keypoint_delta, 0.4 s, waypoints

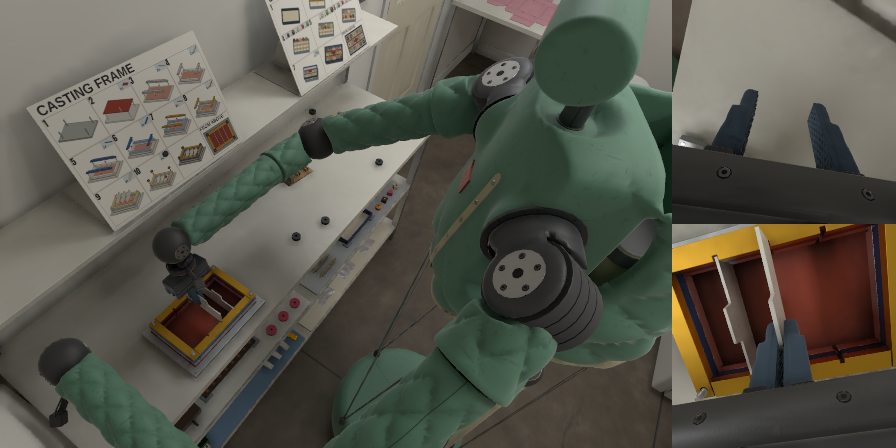R -242 1110 601, 21 97 -14, -56 0 -83, 3. L -409 1091 330, 1 100 0, -94 1 34, 46. Base. Camera 2027, 9 78 62, 99 -12 0

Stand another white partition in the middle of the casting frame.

R500523501502500503497500496 L500500500 B500500500
